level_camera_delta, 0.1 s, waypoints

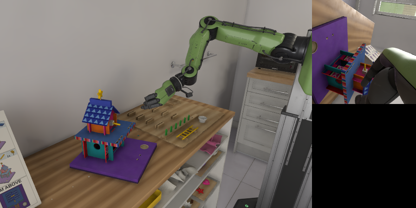R -34 374 863, -84 49 23, -23 7 -97, 9, tips 15 30 124, 15 64 125, 7 44 74, -10 40 66. Base. Camera 1439, 1 39 92, 100 -3 0

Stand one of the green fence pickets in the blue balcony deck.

R532543512487514487499t500500500i499500500m500500500r500500500 B500500500
